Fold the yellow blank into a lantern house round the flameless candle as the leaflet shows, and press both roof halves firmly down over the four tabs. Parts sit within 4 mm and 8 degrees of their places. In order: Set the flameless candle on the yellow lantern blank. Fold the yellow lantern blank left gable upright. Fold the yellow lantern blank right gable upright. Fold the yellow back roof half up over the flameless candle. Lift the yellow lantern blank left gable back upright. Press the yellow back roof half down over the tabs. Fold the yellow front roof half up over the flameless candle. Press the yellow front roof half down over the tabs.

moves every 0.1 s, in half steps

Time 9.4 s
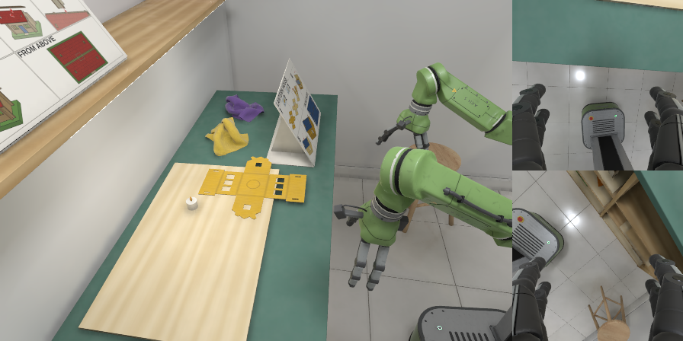C538 R609672482485599501435490575126t518426647i518574647m482574647r482426647e680636442 L547654366485598514515488598126t518574647i518426647m482426647r482574647e628620348

R502498499 L502498499
hold
R501500504503498500500
R500500510507498499500
R498500517511496501500
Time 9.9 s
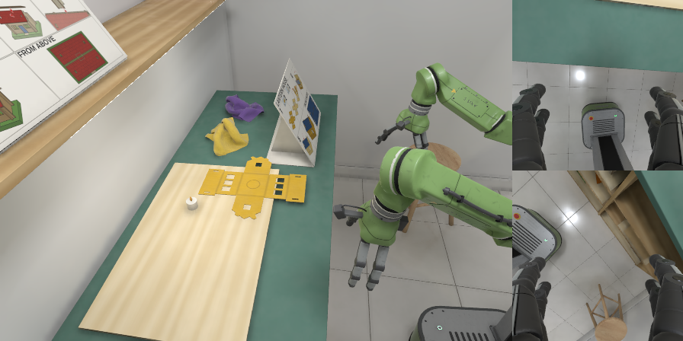C538 R609672483485599504434487574126t518426647i518574647m482574647r482426647e680636443 L547654366485598514515488598126t518574647i518426647m482426647r482574647e628620348

R495500522514494501500
R493498529518494500500
R489496534524492501500e496500501
R484494541530490502500e497498500
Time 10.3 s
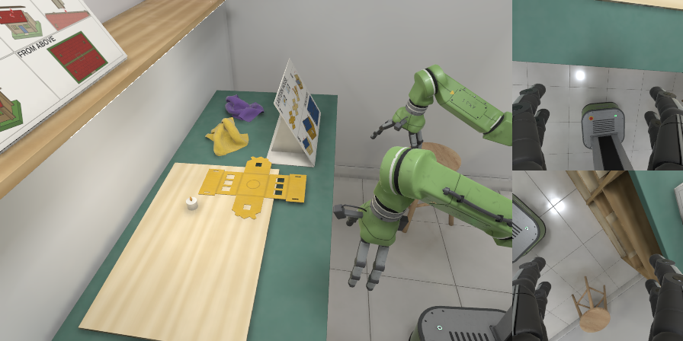C538 R607671490484597516431478568126t518426647i518574647m482574647r482426647e680636443 L547654366485598514515488598126t518574647i518426647m482426647r482574647e628620348

R481490546533488502500e497500500
R476484550537486504500e497502500
R469478551539484507500e497502500
R462470552542482507500e497502500
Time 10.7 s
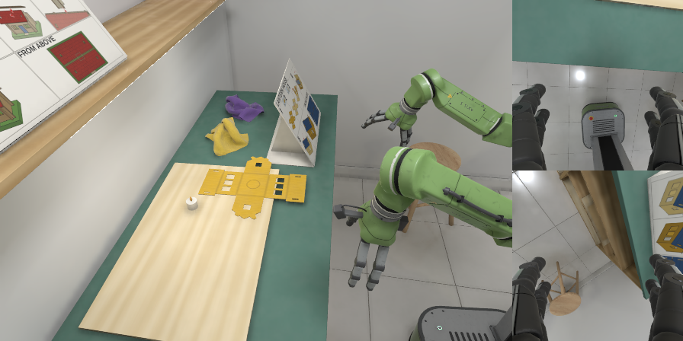C538 R600667503478588542424458550126t518426647i518574647m482574647r482426647e679636443 L547654366485598514515488598126t518574647i518426647m482426647r482574647e628620348

R455460550545480507500e497502500
R449452545549476509500e499502498
R439442537551474512500e499502498
R432432527553472514500e497504497
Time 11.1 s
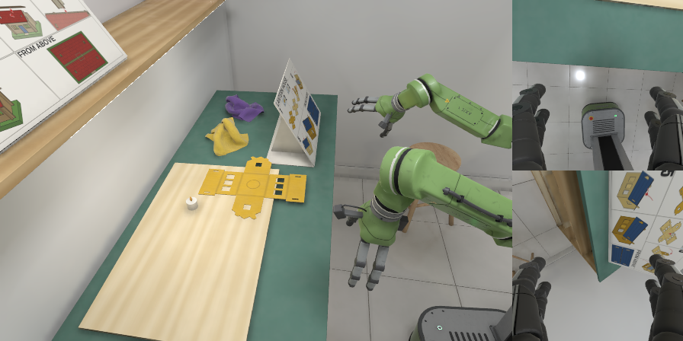C538 R587656513463566565422440517126t518426647i518574647m482574647r482426647e678637443 L547654366485598514515488598126t518574647i518426647m482426647r482574647e628620348

R425422515554470515500e496504498
R419414499556468518500e496502498
R415406482558464520500e499502496
R415398466559460519500
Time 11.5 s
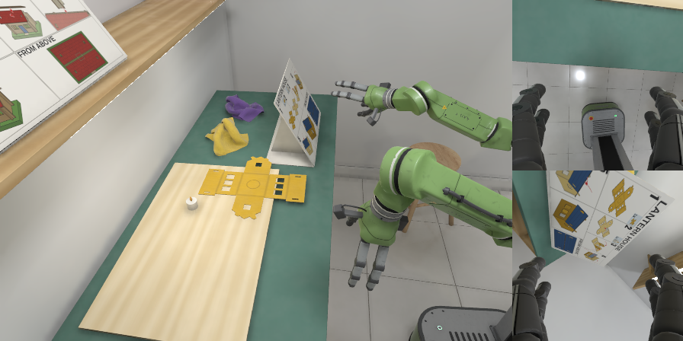C538 R568636512439531573431434471126t518426647i518574647m482574647r482426647e677637442 L547654366485598514515488598126t518574647i518426647m482426647r482574647e628620348

R420390452565460517500
R429376445577460512500
R439362438590464506500
R450356430602470502500
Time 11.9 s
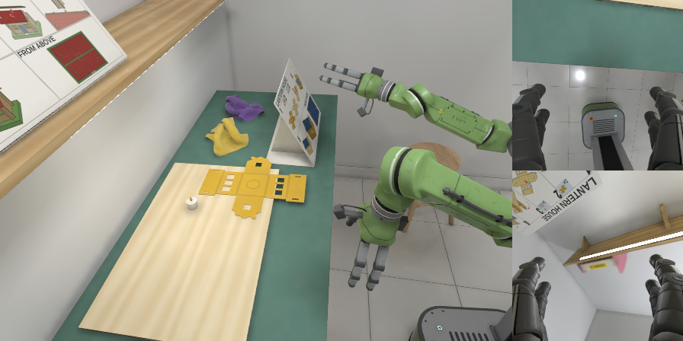C538 R552607500420486558450464421126t518426647i518574647m482574647r482426647e674638443 L547654366485598514515488598126t518574647i518426647m482426647r482574647e628620348

R460362416611476497500
R469380402617482495500
R471404389617484495500
R476432382617486495500
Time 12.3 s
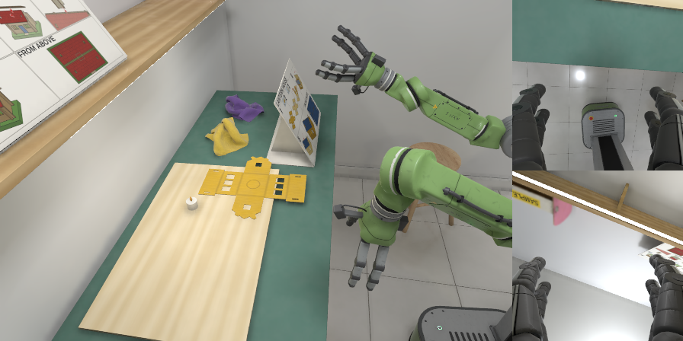C538 R544583476413455519461541417126t518426647i518574647m482574647r482426647e670636444 L547654366485598514515488598126t518574647i518426647m482426647r482574647e628620348

R481460381619488493500
R483486387617490492500
R485510399615492492500
R487530415613494493500
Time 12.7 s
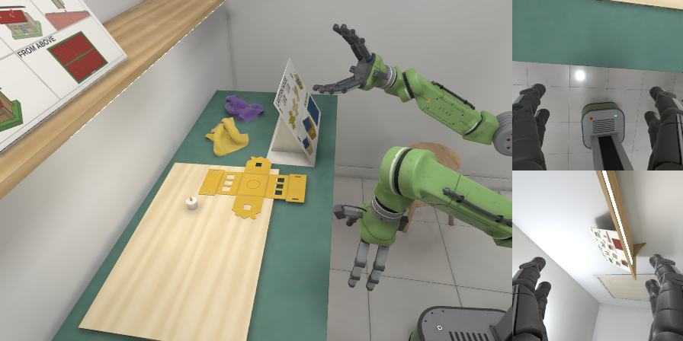C538 R540582452410463476469592477126t518426647i518574647m482574647r482426647e665635446 L547654366485598514515488598126t518574647i518426647m482426647r482574647e628620348

R490550434611494494500
R493564454607494492500e473496512
R496574473602494489500e472496513 Le497500500
R498576491595492487500
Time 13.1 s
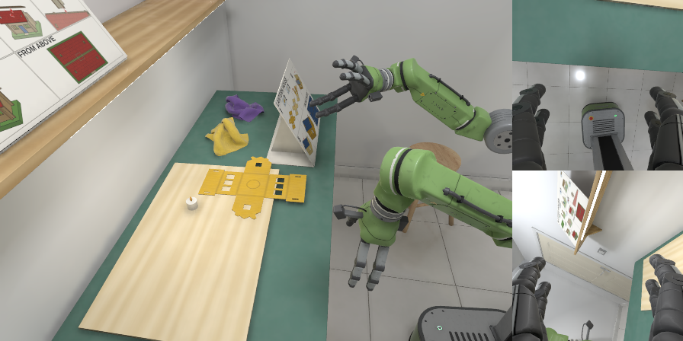C538 R538596443410493457473587541126t518426647i518574647m482574647r482426647e660634448 L547654366485598514515488598126t518574647i518426647m482426647r482574647e628621348

R504574507588492488500
R508574519581492485500
R513568528574492483500
R515562534566492482500
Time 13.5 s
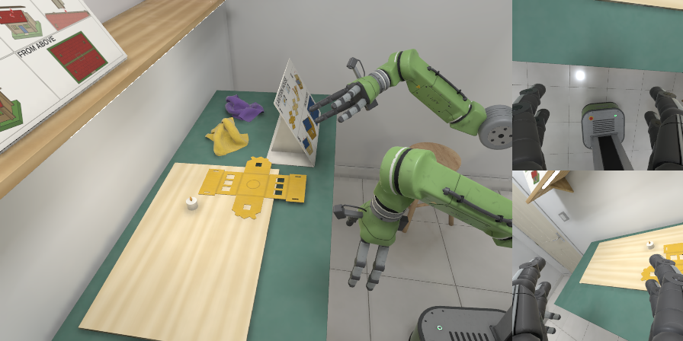C538 R539615448415533460477545586126t518426647i518574647m482574647r482426647e657632450 L547654366485598514515488598126t518574647i518426647m482426647r482574647e628620348

R516552539559492483500
R517544540551492484500
R519536539544492485500
R518530534535494487500
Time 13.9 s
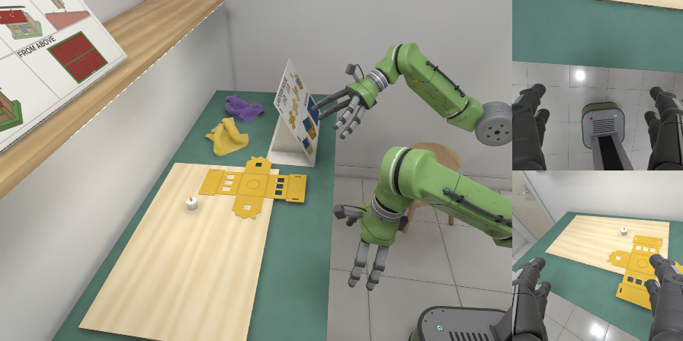C538 R543625456421554470475516595126t518426647i518574647m482574647r482426647e655630451 L547654366485598514515488598126t518574647i518426647m482426647r482574647e628621348

R517522530530496489500
R513514523521498491500
R510508515515498493500
R508506509509498495500
